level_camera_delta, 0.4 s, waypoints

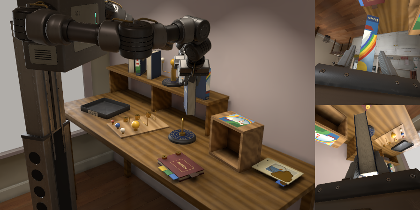R 137 383 1283, -2 80 60, -100 0 -4, 35. L 134 404 1376, 3 70 -71, 100 0 4, 58. Base. Camera 788, 0 35 94, 100 0 0

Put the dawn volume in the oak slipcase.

R499498501501500500465 L500514476500500500500 B500500500
